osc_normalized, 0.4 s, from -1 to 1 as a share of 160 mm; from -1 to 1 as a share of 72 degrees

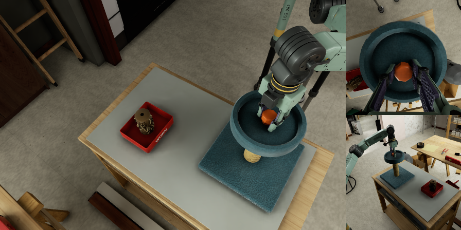R 788 -113 303, 0 0 -100, 50 86 0, 37. Camera 1210 -169 922, -46 -26 -85, -38 92 -8

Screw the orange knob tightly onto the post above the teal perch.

[-0.001, 0.001, -0.002, 0.000, 0.000, -0.003, 0.21]
